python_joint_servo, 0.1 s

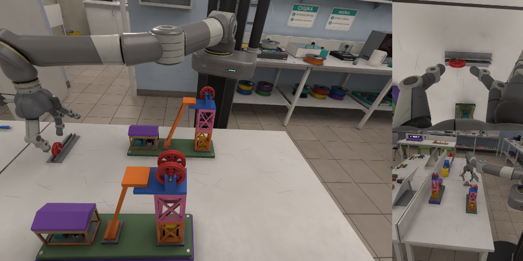R joints 8 92 -89 53 58 107 66, 662 -417 79, 0 0 -100, -95 -33 0, 58, tips 0 -42 176, 30 124 157, 0 39 178, -30 122 159. Torso joints 784. Camera 1021 162 521, -79 -19 -59, -29 95 8
arm.servo_j([0.141, 1.614, -1.553, 0.923, 1.005, 1.861, 1.152])
arm.gripper.move(0.058)
arm.move_thumb(0.000, -0.042, 0.176)
arm.move_index(0.030, 0.124, 0.157)
arm.move_middle(0.000, 0.039, 0.178)
arm.move_ring(-0.030, 0.122, 0.159)
torso.move(0.784)

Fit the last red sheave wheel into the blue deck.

arm.servo_j([0.143, 1.631, -1.543, 0.919, 1.024, 1.835, 1.166])
arm.gripper.move(0.056)
arm.move_thumb(0.000, -0.040, 0.176)
arm.move_middle(0.000, 0.038, 0.178)
arm.move_ring(-0.030, 0.126, 0.156)
